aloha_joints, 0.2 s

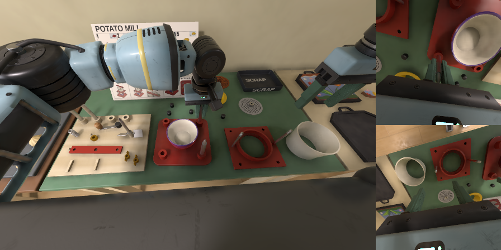R joints 139 71 -86 122 -72 106 -126, 392 -338 224, 0 -1 -100, 0 100 -1, 69. L joints 122 1 -94 82 94 -86 81, 482 -71 89, 0 -2 -100, -1 100 -2, 13. Torso joints 382. Base. Head -4 56. Camera 193 -4 452, 55 -4 -83, -7 -100 0
[2.136, 0.025, -1.640, 1.431, 1.644, -1.495, 1.412, 0.12, 2.425, 1.241, -1.508, 2.134, -1.260, 1.844, -2.203, 0.62, 0.382, 0.000, 0.000, 0.000, -0.066, 0.984]

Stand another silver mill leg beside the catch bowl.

[2.132, 0.023, -1.641, 1.423, 1.638, -1.489, 1.406, 0.00, 2.425, 1.241, -1.509, 2.132, -1.261, 1.844, -2.205, 0.62, 0.382, 0.000, 0.000, 0.000, -0.065, 0.982]
